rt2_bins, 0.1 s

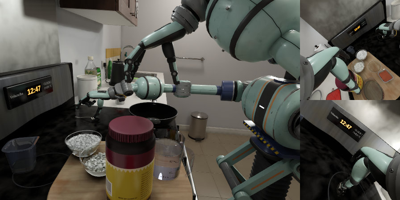R 861 -100 52, 49 6 -87, 86 15 49, 51, tips 15 1 125, 16 91 125, 6 44 74, -10 40 66. L 547 232 291, 0 0 -100, -100 0 0, 96, tips 15 12 123, 21 -106 124, 4 -106 125, -13 -107 122. Camera 536 674 371, 3 -95 -30, -100 -5 6

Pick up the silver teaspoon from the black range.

0 128 128 126 128 128 128 132 128 126 131 128 125 125 128 128 128 128 128 128 128 128 128 128 128 128 0 128 128 128 128 128 128 128 128 128 128 128 128
